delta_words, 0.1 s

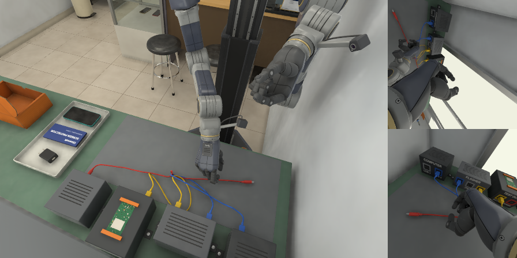R 104 654 323, 33 94 -10, -35 3 -94, 6, tips 18 32 106, 18 62 108, 7 43 74, -10 40 66, -22 40 59. L 135 264 312, -78 -28 -56, 3 -91 42, 8, tips 15 -30 124, 16 -64 125, 6 -44 74, -10 -41 66, -21 -40 59. Base. Camera 706, 2 78 62, 100 -3 0

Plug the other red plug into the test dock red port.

R right 45 down 4 near 3 tipnear 1 ccw 9 tipright 1 open 1t500500500i500500500m500500500r500500500l501500500 L right 0t500500500i500500500m500500500r500500500l500500500 B500500500
